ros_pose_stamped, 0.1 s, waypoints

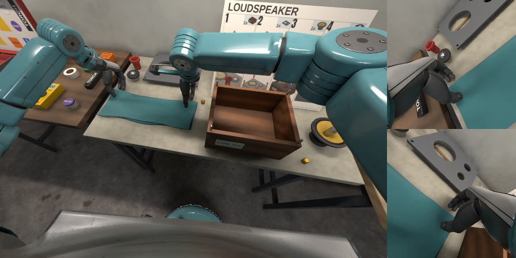R 563 56 28, -26 3 -97, 96 -10 -26, 42, tips 15 18 124, 21 75 125, 4 75 125. L 592 341 29, -25 3 -97, -96 10 25, 42, tips 15 -18 124, 21 -75 125, 4 -75 125. Base. Camera 198 5 425, 51 4 -86, 8 -100 0
right_pose: {position: {x: 0.5625, y: 0.0564, z: 0.0276}, orientation: {x: -0.736, y: -0.665, z: 0.087, w: 0.096}}
right_gripper: {position: 0.0424}
right_thumb: {thumb_x: 0.0148, thumb_y: 0.0179, thumb_z: 0.1245}
right_index: {index_x: 0.0211, index_y: 0.0754, index_z: 0.1254}
right_middle: {middle_x: 0.0041, middle_y: 0.0753, middle_z: 0.1252}
left_pose: {position: {x: 0.5919, y: 0.3413, z: 0.0287}, orientation: {x: 0.663, y: -0.737, z: -0.095, w: 0.086}}
left_gripper: {position: 0.0421}
left_thumb: {thumb_x: 0.0152, thumb_y: -0.0182, thumb_z: 0.1242}
left_index: {index_x: 0.0212, index_y: -0.0752, index_z: 0.1255}
left_middle: {middle_x: 0.0042, middle_y: -0.0754, middle_z: 0.1252}
base: {forward: 0.0000, left: 0.0000, turn_left: 0.000}

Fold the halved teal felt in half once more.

right_pose: {position: {x: 0.5704, y: 0.0559, z: 0.0385}, orientation: {x: -0.736, y: -0.665, z: 0.086, w: 0.094}}
right_gripper: {position: 0.0434}
right_thumb: {thumb_x: 0.0149, thumb_y: 0.0181, thumb_z: 0.1245}
right_index: {index_x: 0.0211, index_y: 0.0753, index_z: 0.1255}
right_middle: {middle_x: 0.0041, middle_y: 0.0754, middle_z: 0.1251}
left_pose: {position: {x: 0.6000, y: 0.3394, z: 0.0378}, orientation: {x: 0.663, y: -0.738, z: -0.095, w: 0.086}}
left_thumb: {thumb_x: 0.0151, thumb_y: -0.0168, thumb_z: 0.1239}
left_index: {index_x: 0.0212, index_y: -0.0757, index_z: 0.1255}
left_middle: {middle_x: 0.0043, middle_y: -0.0759, middle_z: 0.1250}
base: {forward: 0.0001, left: -0.0004, turn_left: 0.000}
